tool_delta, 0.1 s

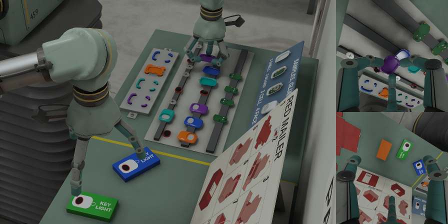R -118 726 687, 0 100 0, 36 0 93, 142, tips 0 -82 147, 71 41 147, -71 41 147. L 131 918 1266, 0 100 0, 73 0 -69, 38, tips 0 26 132, 24 -14 133, -23 -13 133. Camera 946, 1 66 75, 100 -2 0

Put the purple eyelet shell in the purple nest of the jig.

R500500500 L426491498500500501485t500498499i496502498m503501498
